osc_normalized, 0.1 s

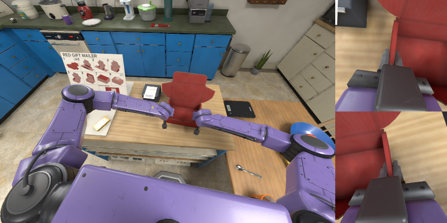R 537 -126 30, 59 -7 -81, -4 -100 6, 15. L 544 86 29, 59 0 -81, -7 -100 -5, 14. Base. Head 10 56. Camera 119 11 655, 55 10 -83, 17 -98 0

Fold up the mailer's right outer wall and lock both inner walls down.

[-0.002, 0.022, -0.018, 0.001, -0.001, -0.006, 0.79, -0.001, 0.017, -0.018, 0.000, 0.000, 0.000, 0.79, 0.000, 0.000, 0.000, 0.000, 0.000]
